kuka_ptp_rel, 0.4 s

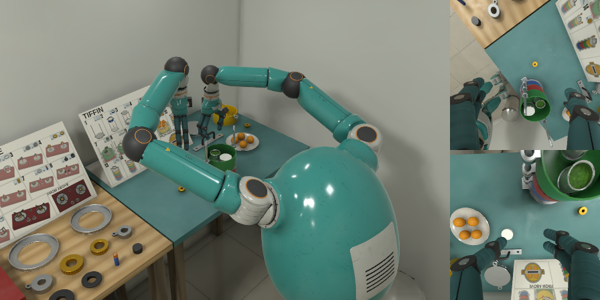R joints 123 29 -85 56 109 -93 -49, 576 -3 1027, -1 -1 -100, -20 98 -1, 59, tips 0 -39 145, 12 38 146, -12 38 146. L joints 127 71 -74 96 -64 105 32, 463 203 1149, 1 0 -100, 90 -43 1, 126, tips 0 75 146, 12 -74 147, -12 -74 147. Torso joints 438. Base. Camera -633 823 1945, 66 -49 -57, -59 -81 0

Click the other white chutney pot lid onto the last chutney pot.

R: PTP_REL {A1 -7.32, A2 -2.10, A3 -3.28, A4 -11.49, A5 -2.40, A6 4.75, A7 -18.04}
R: GRIP(60.0)
L: PTP_REL {A1 0.05, A2 0.07, A3 0.03, A4 0.09, A5 0.03, A6 0.02, A7 0.05}
